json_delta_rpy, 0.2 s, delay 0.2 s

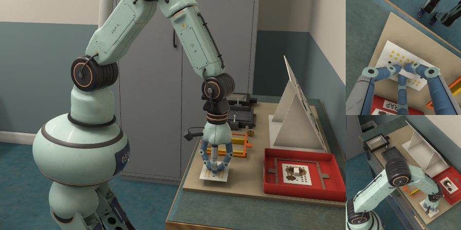R 407 -150 48, 0 0 -100, 0 100 0, 11, tips 0 -15 143, 13 4 145, -12 4 145. Base. Camera 509 -1284 617, -19 92 -33, 98 20 1

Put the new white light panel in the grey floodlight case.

{"arm": {"position": {"x": -0.2, "y": 3.9, "z": 33.1}, "grip": 0.00, "index": {"index_x": -0.9, "index_y": 0.9, "index_z": -0.2}}}
